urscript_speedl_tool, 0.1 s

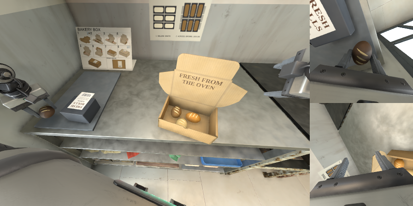R 384 204 275, 26 70 66, -25 71 -66, 80. L -503 385 292, -7 100 6, -64 0 -77, 54. Base. Head 19 49. Camera 479, 0 75 66, 100 0 0

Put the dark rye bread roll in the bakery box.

speedl(in_tool([0.000, 0.000, 0.000, 0.00, 0.00, 0.00]), a=5) # right
rq_move(68) # right
speedl(in_tool([0.165, -0.124, -0.110, 0.03, -0.02, 0.05]), a=5) # left
rq_move(136) # left
set_base([0.000, 0.000, 0.00])
set_head([0.00, 0.00])
